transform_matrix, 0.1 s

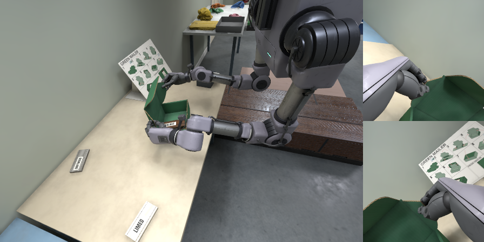R 515 -200 185, 69 68 -24, 70 -71 1, 0, tips 15 41 124, 21 53 126, 5 52 125, -11 50 121, -28 48 109. L 522 97 184, 39 -89 -25, -92 -40 -1, 0, tips 15 -41 124, 21 -54 125, 5 -52 125, -11 -49 121, -28 -49 109. Base. Camera 335 651 714, 8 -72 -68, -100 -4 -7
right matrix: 0.168 0.704 0.690 0.515 0.178 -0.710 0.682 -0.200 0.970 0.008 -0.245 0.185; gripper: 0.000; thumb: 0.015 0.041 0.124; index: 0.021 0.053 0.126; middle: 0.005 0.052 0.125; ring: -0.011 0.050 0.121; little: -0.028 0.048 0.109
left matrix: 0.091 -0.916 0.390 0.522 -0.228 -0.401 -0.887 0.097 0.969 -0.008 -0.245 0.184; gripper: 0.000; thumb: 0.015 -0.041 0.124; index: 0.021 -0.054 0.125; middle: 0.005 -0.052 0.125; ring: -0.011 -0.049 0.121; little: -0.028 -0.049 0.109
base: 0.000 0.000 0.000

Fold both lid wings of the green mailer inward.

right matrix: 0.180 0.679 0.711 0.531 0.166 -0.734 0.659 -0.196 0.969 -0.001 -0.245 0.182; thumb: 0.021 0.077 0.103; index: 0.019 0.028 0.114; middle: 0.005 0.043 0.120; ring: -0.011 0.046 0.119; little: -0.028 0.049 0.109
left matrix: 0.101 -0.909 0.404 0.525 -0.220 -0.417 -0.882 0.094 0.970 0.000 -0.242 0.184; thumb: 0.021 -0.076 0.103; index: 0.019 -0.033 0.115; middle: 0.005 -0.041 0.119; ring: -0.010 -0.046 0.120; little: -0.029 -0.050 0.109
